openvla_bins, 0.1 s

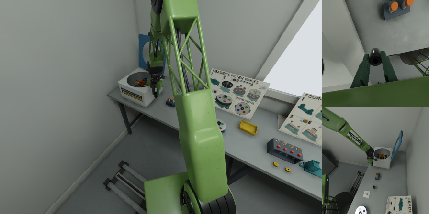R -40 -97 995, 0 69 72, 86 37 -35, 28. Base. Head -12 46. Camera 794, 0 -69 -72

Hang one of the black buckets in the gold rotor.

122 108 126 128 128 128 44 128 128 128 128 128
